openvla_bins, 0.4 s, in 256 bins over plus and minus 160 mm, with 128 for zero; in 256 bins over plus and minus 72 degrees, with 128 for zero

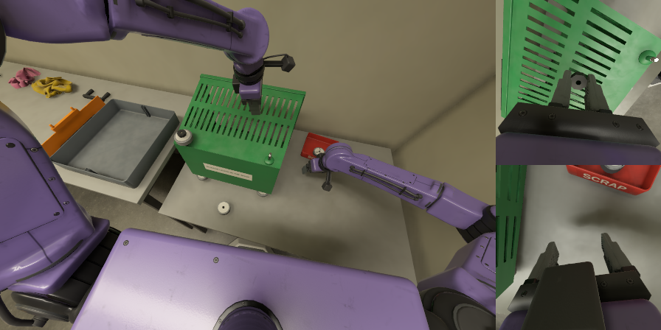R 291 23 730, 0 23 97, 100 -5 1, 76. L 25 -180 506, 16 27 95, -7 96 -26, 26. Base. Head 9 60. Camera 746, 0 -51 -86

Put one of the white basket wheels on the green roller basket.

89 182 91 124 121 115 205 128 128 128 128 128 128 0 128 128 128 128 128
